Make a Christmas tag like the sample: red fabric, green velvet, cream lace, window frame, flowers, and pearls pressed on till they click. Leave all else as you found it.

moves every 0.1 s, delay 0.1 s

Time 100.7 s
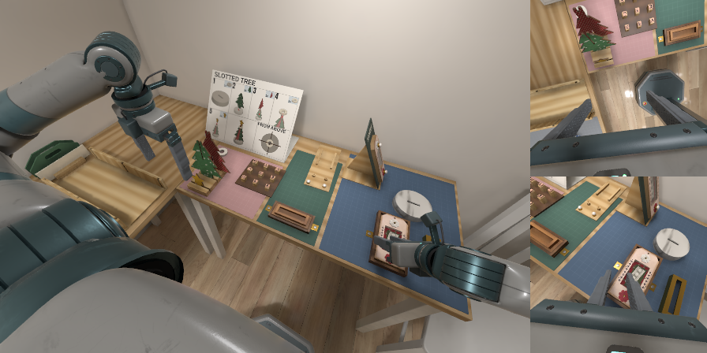C549 R586649324501581558600500498035e654575239 L436604351500600500586500450128e361566325

R463498554501503500497e466508565
R463498554501503500500e463508561
R462498553501503500500e461507557
R462498553501503500500e459506553
R463498554501503500496e457505550
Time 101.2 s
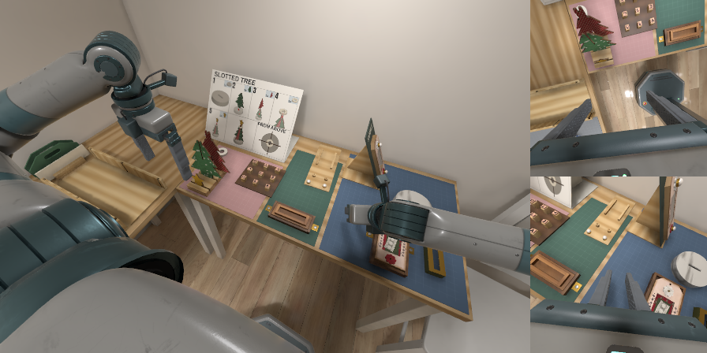C549 R568648350504581558600500493032e636578272 L436603351500600500586500450128e361566324

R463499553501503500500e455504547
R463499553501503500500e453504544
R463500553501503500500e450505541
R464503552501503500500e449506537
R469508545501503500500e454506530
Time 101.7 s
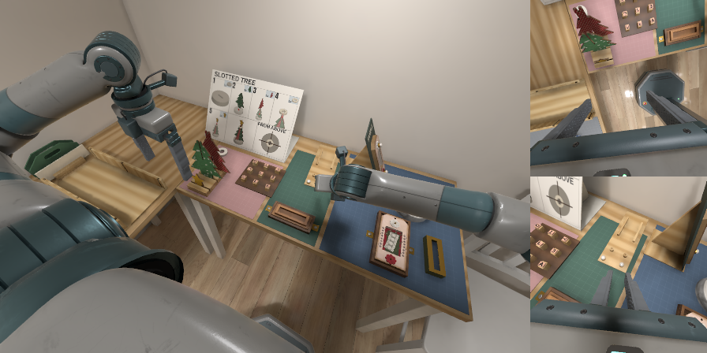C549 R553648372507581558599500489028e619580288 L436604351500600500586500450128e361566324

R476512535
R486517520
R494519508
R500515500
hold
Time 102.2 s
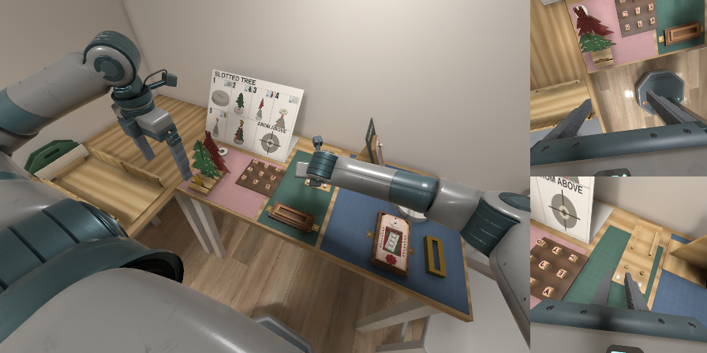C549 R543655386509581558599500486028e604584297 L436604351500600500586500450128e362566324

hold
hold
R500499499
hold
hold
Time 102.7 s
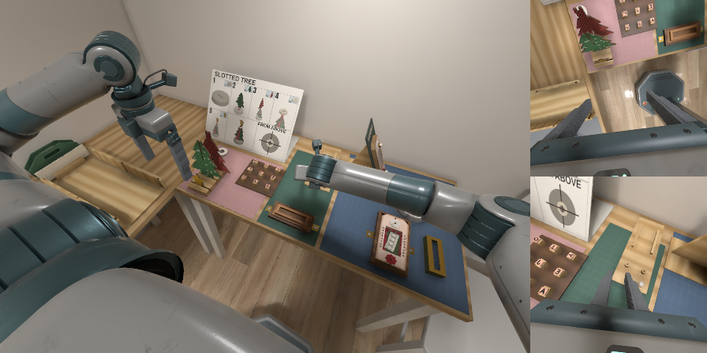C549 R543656387508581558599500486028e604585297 L436604351500600500586500450128e361566324

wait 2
R500494498
R501490498
R503484497
R507481494501501500500
R518481485
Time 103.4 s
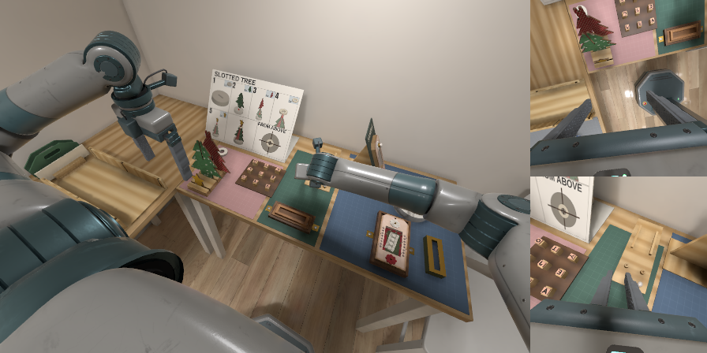C549 R543654386508581558599500486028e605583297 L436604351500600500586500450128e361566324

R531484475500502500500e531489484
R542490467499503501500e540491476
R547495463499503501500e542493471
R548499462499503500500
R548499462499503500500
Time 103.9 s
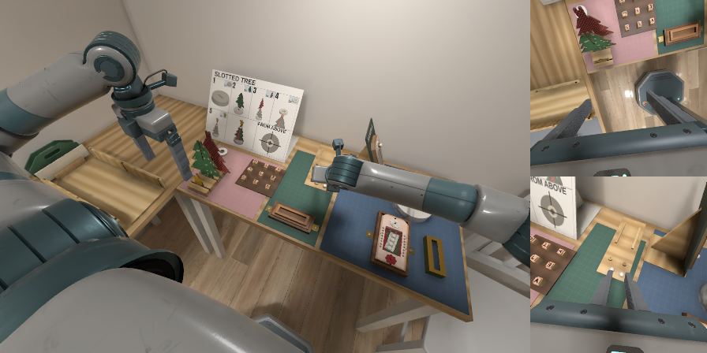C549 R556648376510581558599501483028e619580289 L436604351500600500586500449128e361566324

R548500462499503500500
R548501461499503500500e538496460
R548503461499503500500e536494459
R546505463499503500500e533494459
R538509470
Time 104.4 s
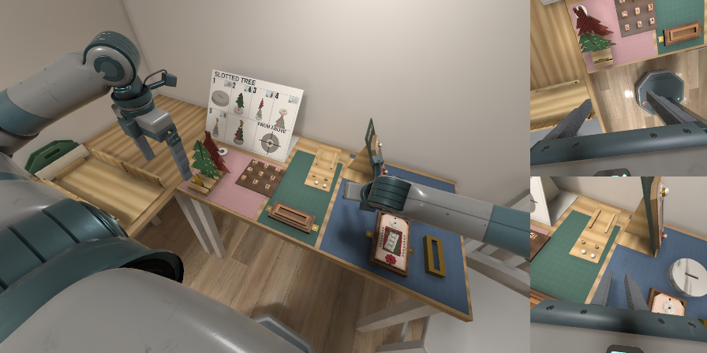C549 R578649360512581557598500479028e637578271 L436604351500600500586500449128e361566324

R528514477499502500500
R516518486
R507519493
R502513498
hold
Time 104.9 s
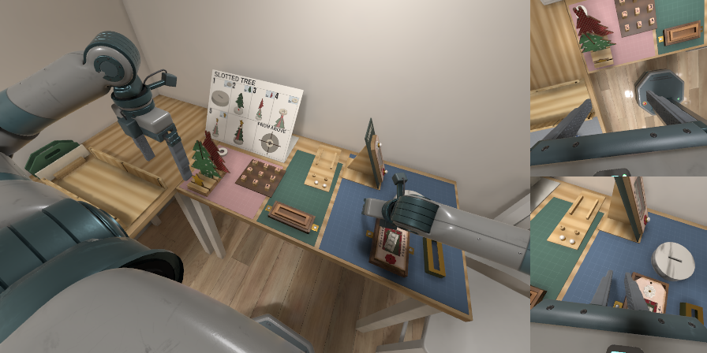C549 R589655351514582556597500476028e643581260 L436604351500600500586500450128e361567324

hold
hold
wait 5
R501495499
R500490499
R498483501
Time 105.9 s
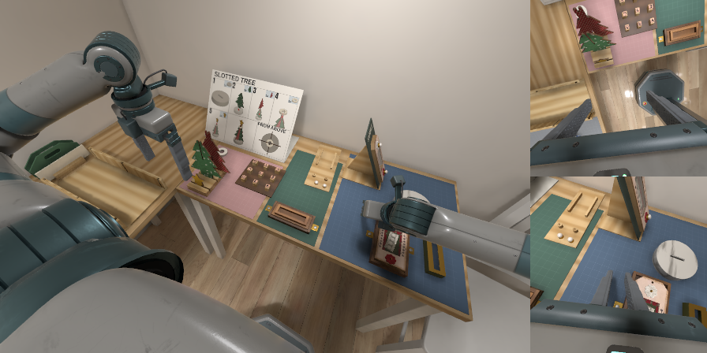C549 R589656351514582556597500476028e643582260 L436604351500600500586500450128e361566324

R493480505500499500500
R482480516500496500500e491487521
R469484528501493500500e482490532
R459490537501491500500e475493539
R454495541501491500500e470497541
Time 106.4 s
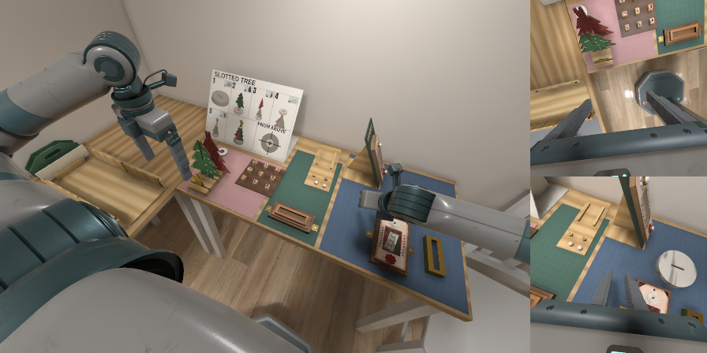C549 R583649356511582557598500480028e641577266 L436603351500600500586500450128e361566325

R453497543501490500500
R452499543501490500500
R453501543502490500500
R454503541502491500500e461504534
R461508534501492500500e465505528
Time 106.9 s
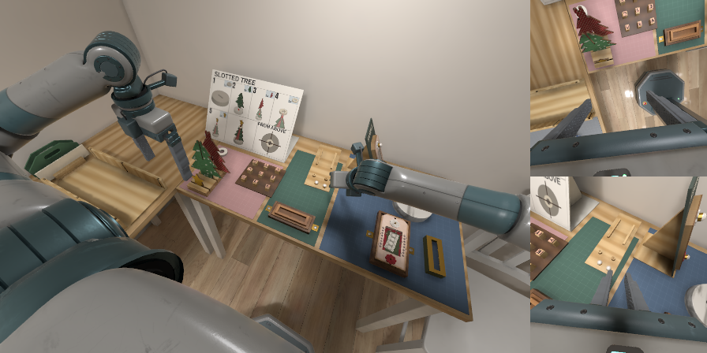C549 R563648375503581558600500495028e626577283 L436604351500600500586500450128e361566324

R470513526501494500500e470508521
R483518514e480512511
R493519505e489513503
R499513500
hold
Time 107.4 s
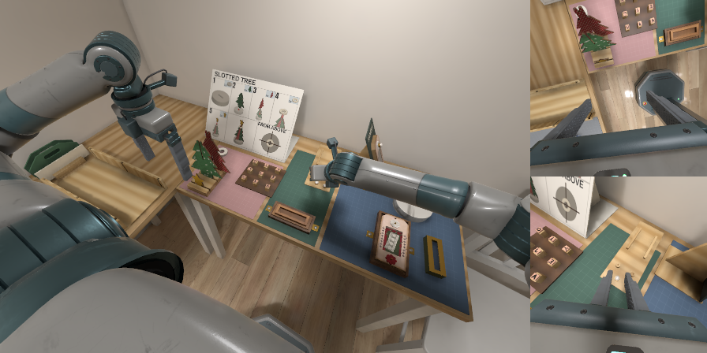C549 R551655386499581559600500503028e614581292 L436604351500600500586500450128e361566324

hold
hold
hold
hold
hold
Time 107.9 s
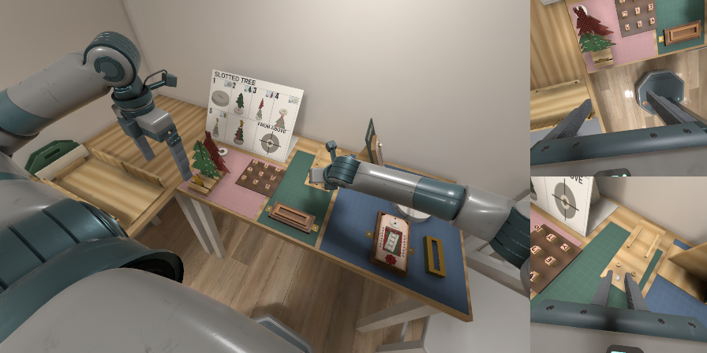C549 R551657386498581559600500503028e614582291 L436604351500600500586500450128e361566324

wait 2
R501503503
R501507507
R501510507
R501510505
R501510502
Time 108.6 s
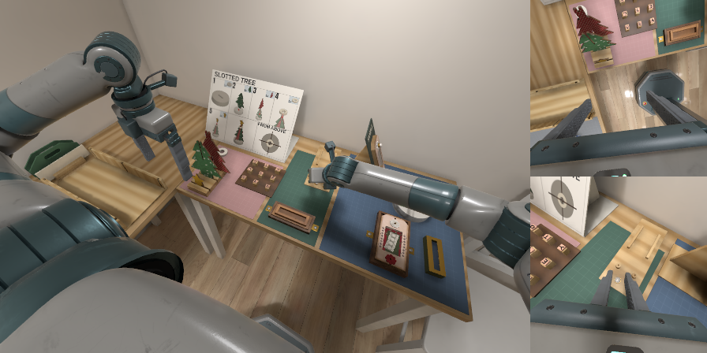C549 R551659389498581559600500503028e612583292 L436604351500600500586500450128e361566324

R500509500
hold
hold
hold
hold
R501499499500500500472
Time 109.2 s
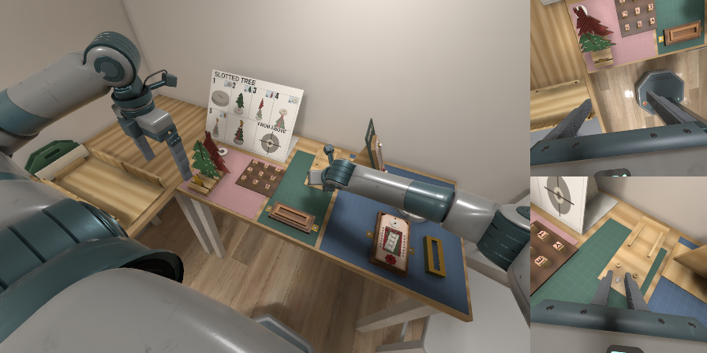C549 R551663389498581559600500503028e611586292 L436604351500600500586500449128e361566324

hold
hold
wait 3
R500494498
R500489498
R501482498
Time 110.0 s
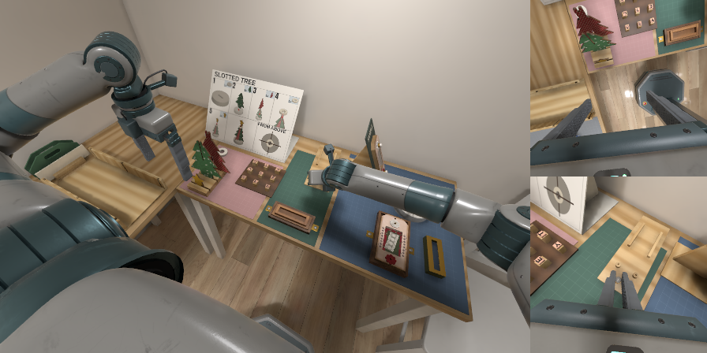C549 R551662389498581559600500503014e611585292 L436604351500600500586500450128e361566324

R503477496
R511470489500502500500e516480496
R522466480500504500500e524479490
R534473469500507500500e533484480
R543485460500509500500e538491471
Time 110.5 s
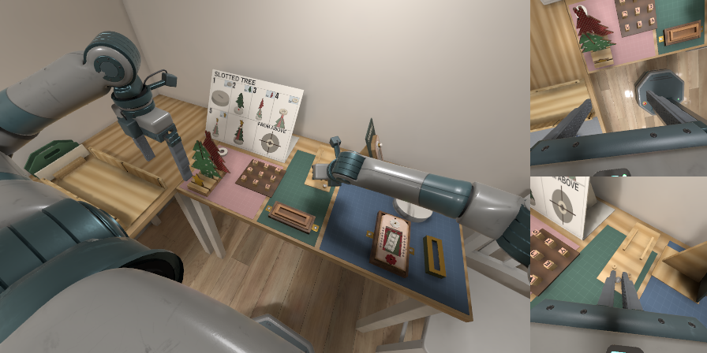C549 R554652386500580559600500501014e617579290 L436604351500600500586500450128e361566324

R548495455500510500500
R550499454500511500500
R550500453499511500500e535503460
R550500453499511500500e534500459
R550500453500511500500e532498458
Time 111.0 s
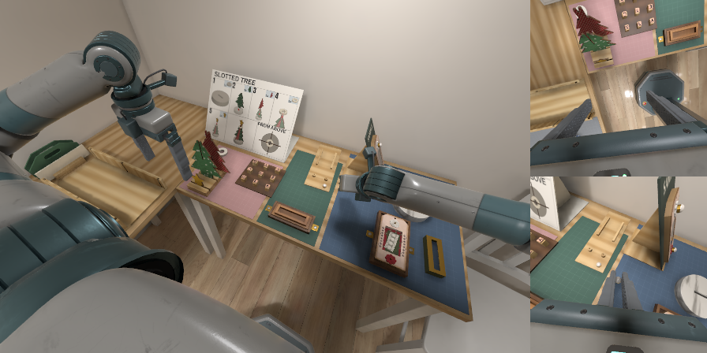C549 R574648368508580559599500486014e634578275 L436603351500600500586500449128e361566324

R550501453500511500500e530498456
R550501453500511500500e528499454
R549502454499510500500e526498453
R544505458499509500500e521500457
R537509464500508500500e516502462
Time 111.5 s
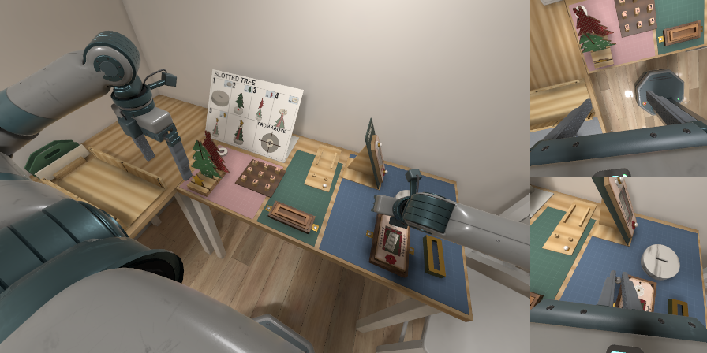C549 R596648348517580557595501470014e647577255 L436603351500600500586500450128e361566324

R524515476500506500500
R512517488
R504513496
hold
R500501499
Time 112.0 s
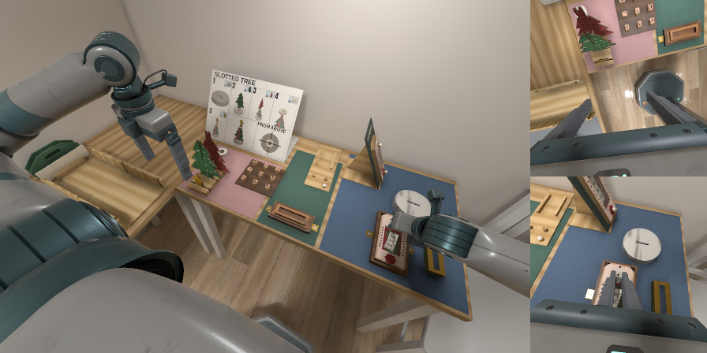C549 R607654338522581555593501462014e651579244 L436604351500600500586500450128e361566325

hold
hold
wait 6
R502499503
R504500508
R505500510
